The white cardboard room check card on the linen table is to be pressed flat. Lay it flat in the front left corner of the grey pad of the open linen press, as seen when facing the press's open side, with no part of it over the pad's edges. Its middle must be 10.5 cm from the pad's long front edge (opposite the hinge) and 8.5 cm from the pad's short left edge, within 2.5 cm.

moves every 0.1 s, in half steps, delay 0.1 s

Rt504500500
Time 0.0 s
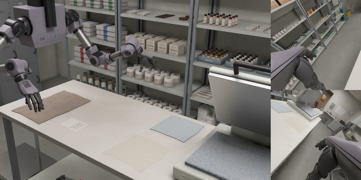C523 R368680617500600500580500439096t515488623i526605624m505606625r484606622l460602603e275650665 L521682771507600497411504454096t515512623i526395624m505394625r484394622l460398603e431672794

Rt520512500
Rt521522502
Rt520540500
Rt518533497
Rt515531494
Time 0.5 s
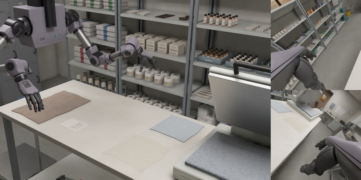C523 R368680617500600500579500439074t539517625i526605624m505606625r484606622l460602603e275650665 L521682771507600497411504454096t515512623i526395624m505394625r484394622l460398603e431672794

Rt514518493
Rt513512493
Rt513506494
Rt513503494
Rt513503493
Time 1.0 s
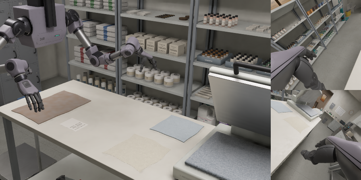C523 R368680617500600500579500439049t562542615i526605624m505606625r484606622l460602603e275650665 L521682771507600497411504454096t515512623i526395624m505394625r484394622l460398603e431672794

Rt512503492
Rt512503491
Rt511504491
Rt511504490 B499497503
Rt510504490 B498491511
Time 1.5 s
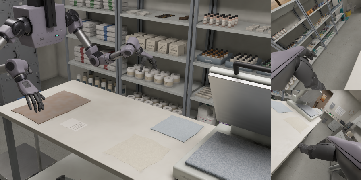C523 R368680617500600500580500439044t582547602i526605624m505606625r484606622l460602603e275650665 L521682771507600497411504454096t515512623i526395624m505394625r484394622l460398603e431672794

Rt509505489 B496482521
Rt508505489 B495472532
Rt507505488 B493462543
Rt507506488 B492455551
Rt506506488 B491448560
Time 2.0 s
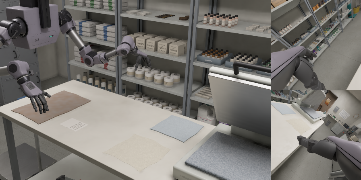C523 R375681612500600500586500449036t595555584i526605624m505606625r484606622l460602603e277650651 L510682782507600497417504444096t515512623i526395624m505394625r484394622l460398603e420672794

Rt505507488 B491443566
Rt504507487 B490438571
Rt503506488 B490435574
B490434575
B490434576
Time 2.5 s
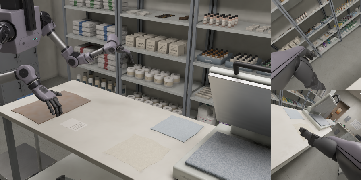C523 R395681601500600500596500473026t603565565i526605624m505606625r484606622l460602603e289650615 L479682801508600499435504424096t515512623i526395624m505394625r484394622l460398603e390672789

B490435575
B490436574
B491439571
B491445564
B492450557
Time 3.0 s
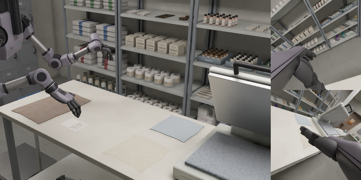C523 R417680597500600500600500501025t603566563i526605624m505606625r484606622l460602603e312650580 L443682812508600501458504409096t515512623i526395624m505394625r484394622l460398603e360672776

B492457549
B493466540
B495475530
B497483520
B499492509
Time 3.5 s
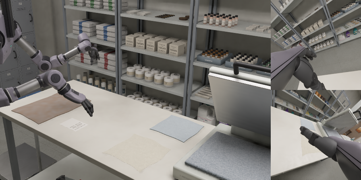C523 R430680597500600500599500517025t603566563i526605624m505606625r484606622l460602603e331650562 L422682814507600502473504404096t515512623i526395624m505394625r484394622l460398603e344672764

hold
hold
hold
hold
hold
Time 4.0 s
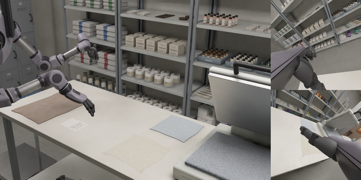C523 R431680597500600500598500518025t603566563i526605624m505606625r484606622l460602603e333650561 L421682814507600503474504404096t515512623i526395624m505394625r484394622l460398603e343672762

R508514496504506495500
R516528489506514492500
R519542485509520489500
R524550483509522485500
R523560480510524480500
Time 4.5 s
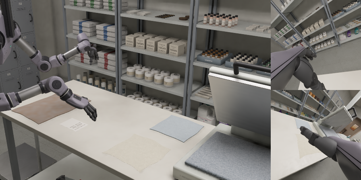C523 R435687595507600505600493506025t603566563i526605624m505606625r484606622l460602603e331655564 L421682814507600503474504404096t515512623i526395624m505394625r484394622l460398603e343672762

R519564482510526477500
R511566489507524475500
R504570495506522472500
R497568510503518470500
R490562525500512467500
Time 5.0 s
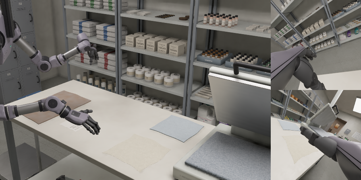C523 R440705592530595509594471483025t603566563i526605624m505606625r484606622l460602603e322670577 L421682814507600503474504404096t515512623i526395624m505394625r484394622l460398603e343672762

R485550549500502467500
R478536567500492467500
R477522581498484470500
R475514587497478475500
R481506574498478480500
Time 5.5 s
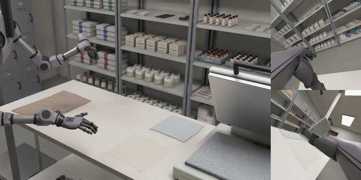C523 R436714609556582511583445488025t603566563i526605624m505606625r484606622l460602603e310682597 L421682814507600503474504404096t515512623i526395624m505394625r484394622l460398603e343672762

R484500556498482486500
R486498547500484490500e489504514
R485500552499482492500
R477504568499476492500
R469502585497470490500
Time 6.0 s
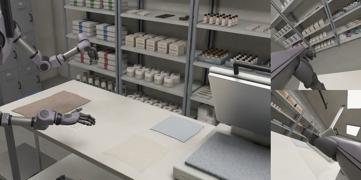C523 R431714625562576519577436504025t603566563i526605624m505606625r484606622l460602603e305684605 L421682814507600503474504404096t515512623i526395624m505394625r484394622l460398603e343672762

R464504589496466492500
R461506589495464494500
R460508581494464498500
R458510576494464501500
R456514572493464502500
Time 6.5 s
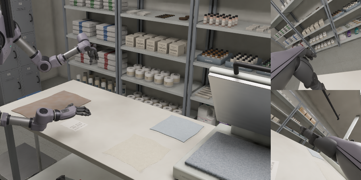C523 R420716650558574534568433531025t603566563i526605624m505606625r484606622l460602603e300686612 L421682814507600503474504404096t515512623i526395624m505394625r484394622l460398603e343672762

R453520567492466504500
R450524555489466507500
R449528546488468509500
R456526537488472509500
R460524535491474508500
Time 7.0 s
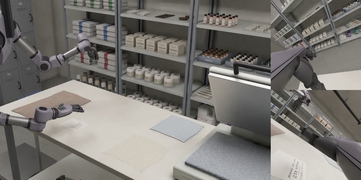C523 R406723666542581541558441556025t603566563i526605624m505606625r484606622l460602603e298686614 L421682814507600503474504404096t515512623i526395624m505394625r484394622l460398603e343672762

R468518528492478507500
R474514520494482505500
R487508510
hold
hold
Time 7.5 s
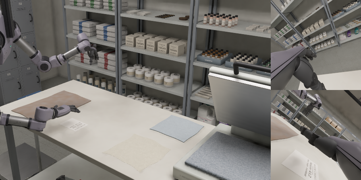C523 R399727672532585542551447568025t603566563i526605624m505606625r484606622l460602603e298686615 L421682814507600503474504404096t515512623i526395624m505394625r484394622l460398603e343672762

hold
hold
R499516502
R498536503
R498552503
R498562503499500502500
